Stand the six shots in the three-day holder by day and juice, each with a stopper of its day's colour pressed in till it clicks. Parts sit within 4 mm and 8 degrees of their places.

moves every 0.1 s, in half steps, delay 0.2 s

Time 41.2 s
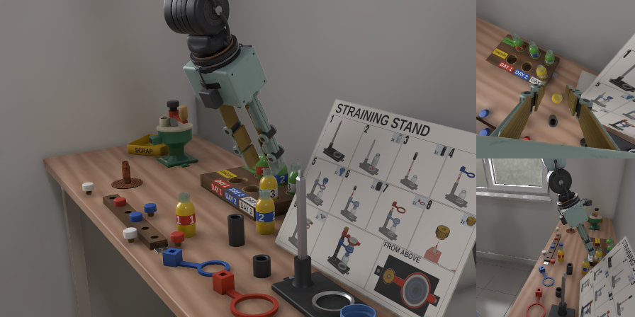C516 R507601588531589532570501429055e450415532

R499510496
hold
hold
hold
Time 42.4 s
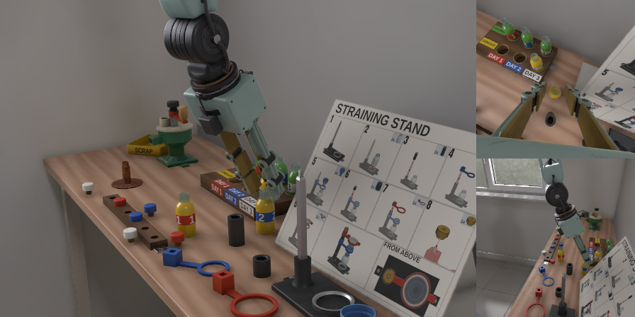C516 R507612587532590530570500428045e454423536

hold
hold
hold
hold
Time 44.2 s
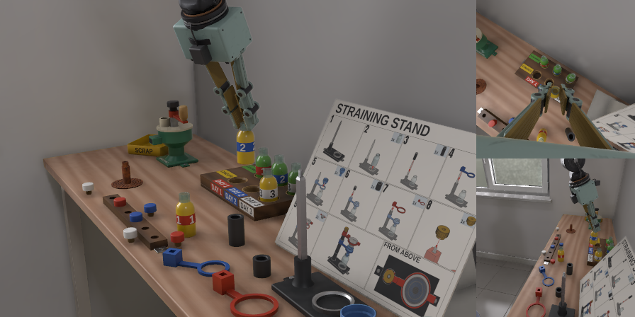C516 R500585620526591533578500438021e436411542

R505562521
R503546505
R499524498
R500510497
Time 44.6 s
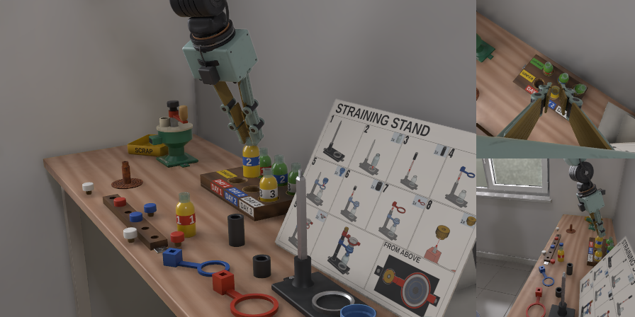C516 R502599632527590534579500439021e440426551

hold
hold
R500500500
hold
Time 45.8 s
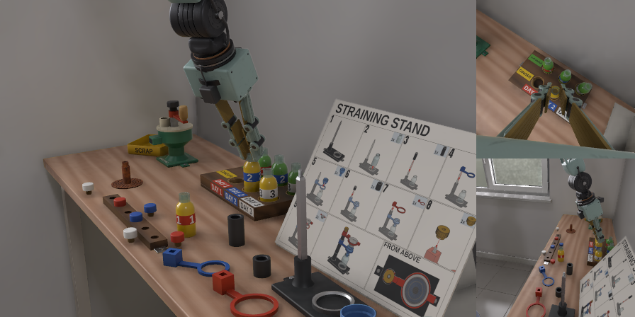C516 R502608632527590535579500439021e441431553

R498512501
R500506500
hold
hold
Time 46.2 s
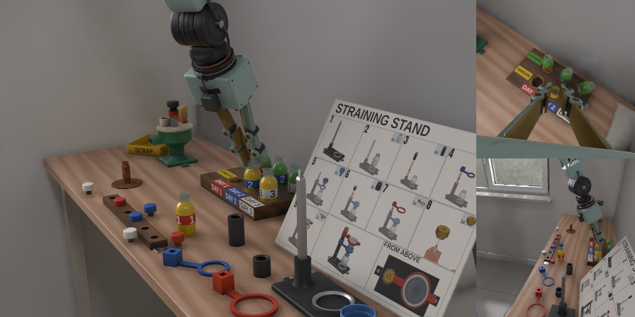C516 R502610632527590535579500439021e442434554

R499502498500500500534
R500500500
hold
R500500500
hold
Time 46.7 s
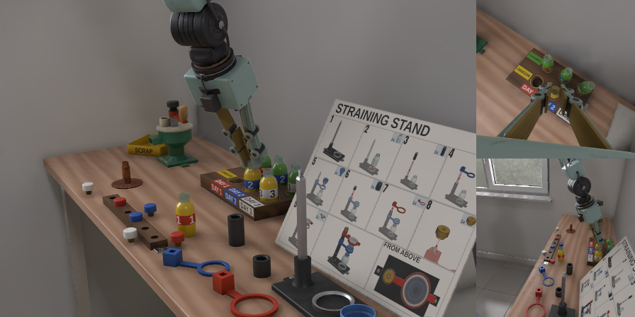C516 R502610632527590535579500439021e442434554

hold
hold
hold
hold
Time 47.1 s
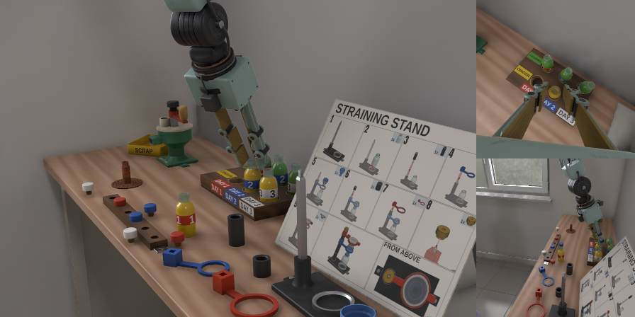C516 R502610632527590535579500439050e442434554

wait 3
R498486497
R490472490
R475460468
R459460448
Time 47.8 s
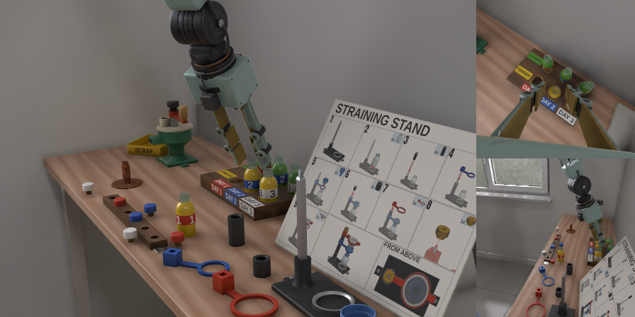C516 R501608631527590535579500439055e441431553

R443468430498500501500
R434476419
R431488412
R430492410
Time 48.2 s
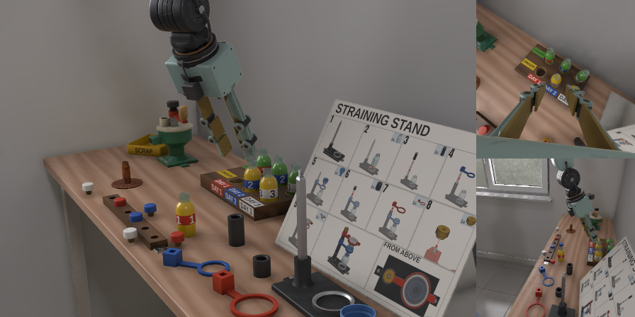C516 R491601618527589536579500439055e437418547

R429498413
R430502415
R438506422
R447512432
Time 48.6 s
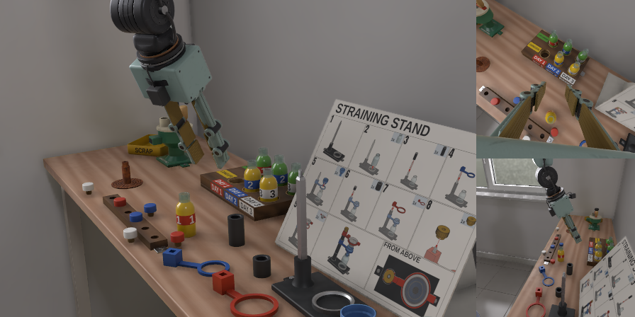C516 R476599599528589536579500439055e433410543

R461518452
R477520470
R488514486
R497508495497500502500
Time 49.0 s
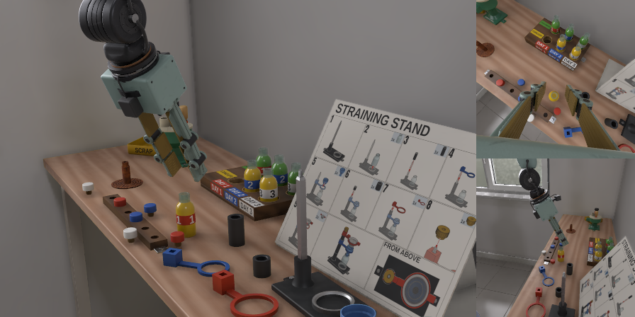C516 R467602588527589535579500439055e433410543

hold
hold
hold
hold
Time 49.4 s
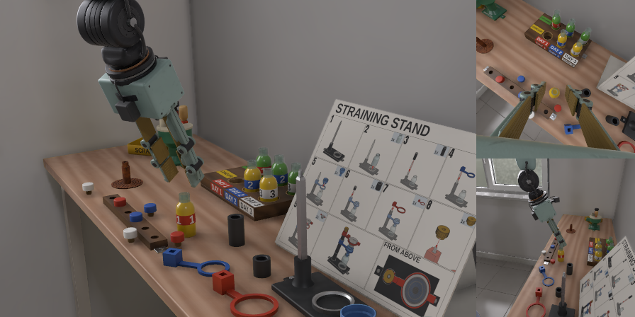C516 R467603587527590534579500439055e433410544

R500514500
R500528500
R501538502
R501538502500500500460
R500528500500500500460
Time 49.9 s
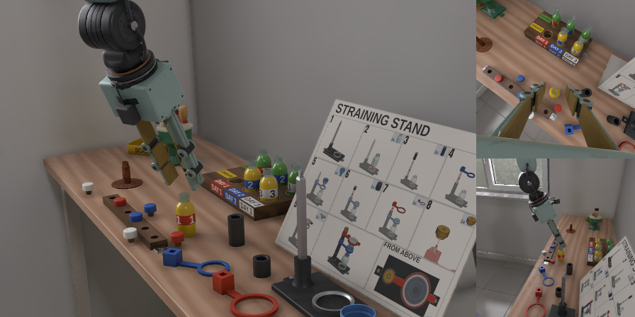C516 R467607587526590534579500439055e435415546

R499518498500500500460
R499506498500500500460
R499502498500500500460
hold
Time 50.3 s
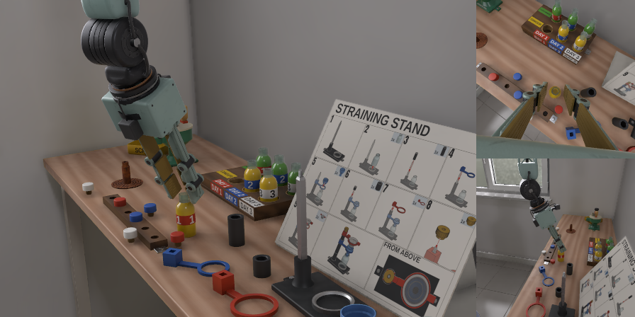C516 R467612588526590534579500439039e436418548

hold
hold
hold
R501486504
R501470512500498500500
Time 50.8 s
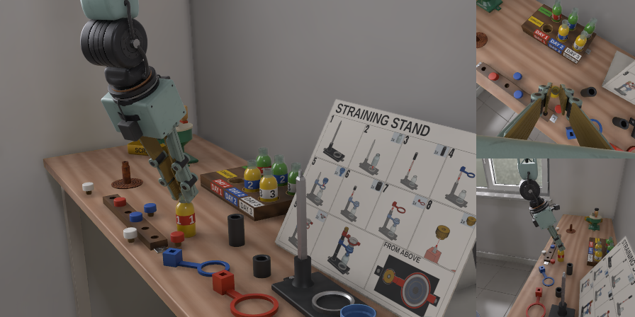C516 R467612587526590534579500439021e437419548

R504458537500496500500
R508454563500494500500
R513462588500494500500
R520468601502494499500
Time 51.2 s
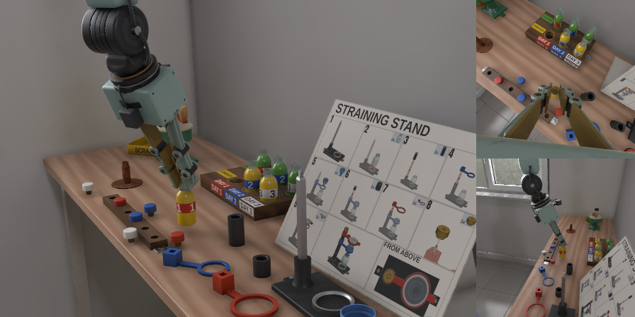C516 R468605595525590534581500441021e433413546

R530480609
R534486608503496498500
R541488603503496498500
R548490600
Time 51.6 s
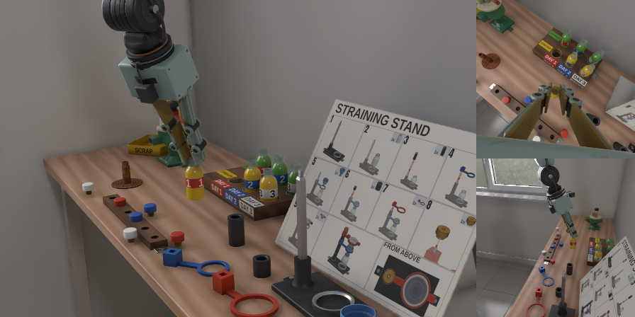C516 R472601614524591534582500443021e429413549

R557494599
R561496594
R560502582
R554506570
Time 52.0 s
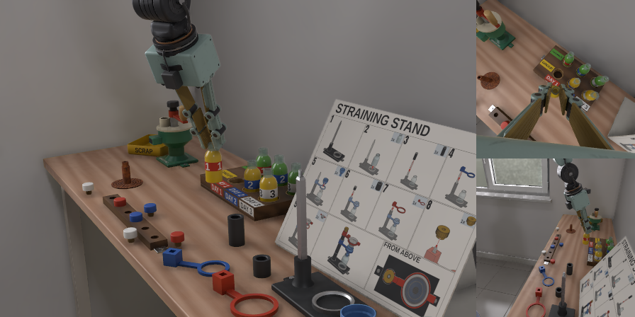C516 R483599635522591534583500445021e429420554

R542512549
R530514528
R515512511
R506508501
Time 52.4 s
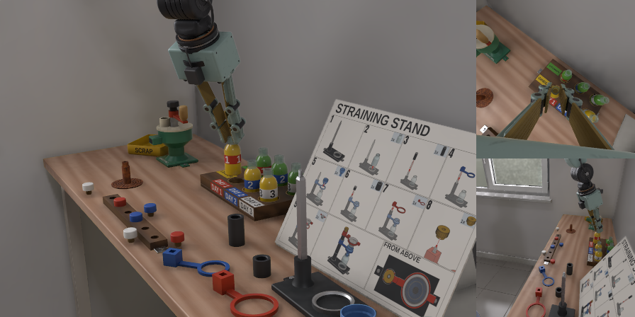C516 R493601648523591534583500445021e433431559

R502502496
hold
hold
R500500500
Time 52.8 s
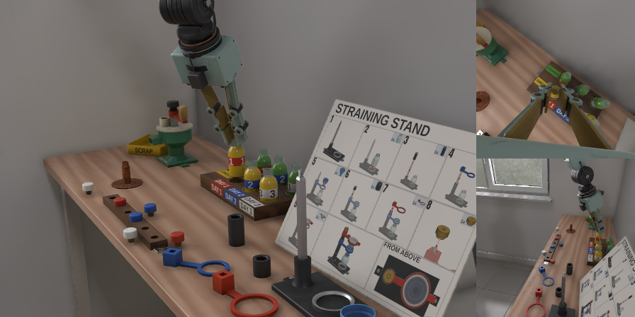C516 R494602648524590536583500445021e434431559

hold
hold
R500506500
R500514500
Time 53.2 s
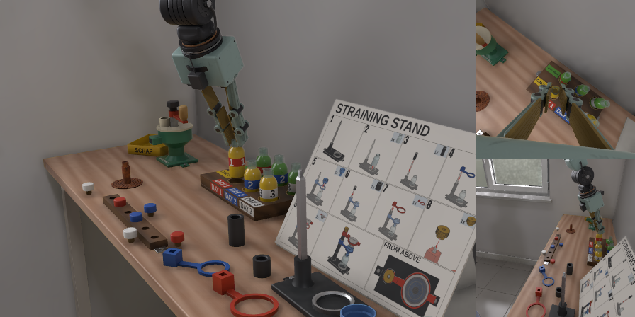C516 R494602648524590536583500445021e434432559

R501522502
R501526502
R501526502
R500524500
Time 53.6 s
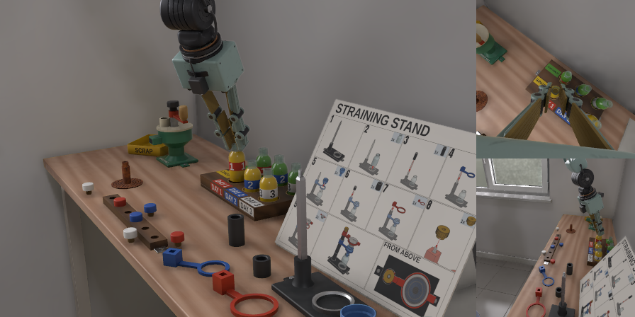C516 R494605649524590536583500445021e434434560

R500516500
R500512500
hold
R500502500
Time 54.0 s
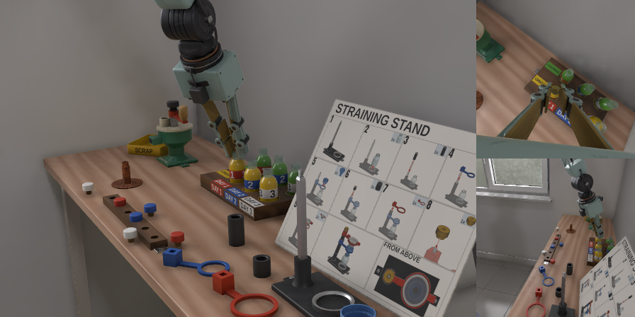C516 R494610649524590536583500445021e435437561

hold
hold
R500502500500500500534
hold
R500500500
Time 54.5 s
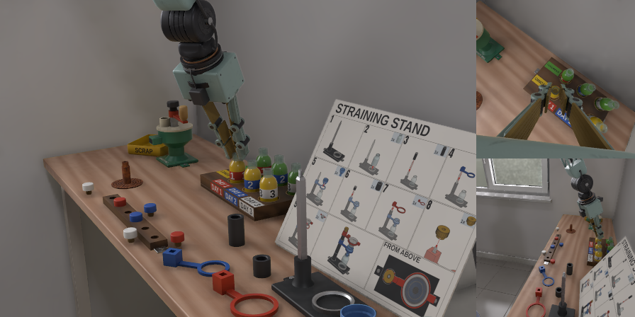C516 R494610649524590536583500445021e435438561

hold
hold
hold
hold
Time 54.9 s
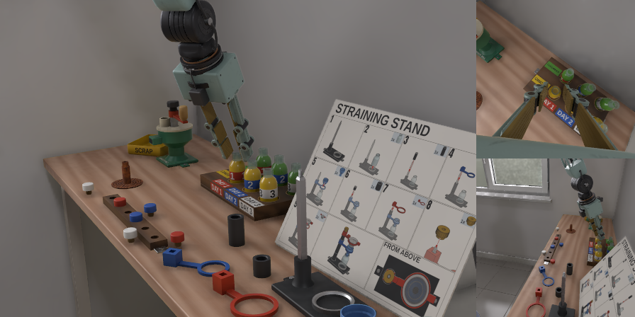C516 R494610649524590536583500445050e435438561

hold
R499488498
R494474495
R476464483
R455466471500498500500
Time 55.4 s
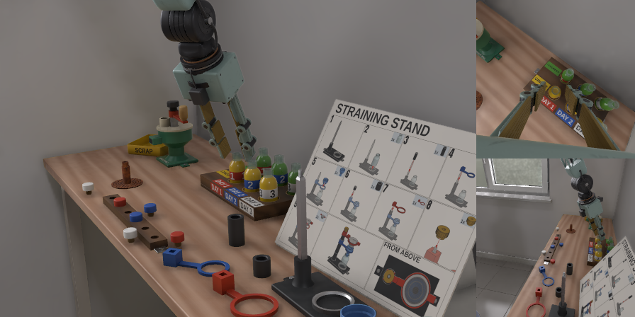C516 R494610649524590536583500445055e435437561

R434478458500496500500
R422494447498494501500
R414512443
R412518444498496501500
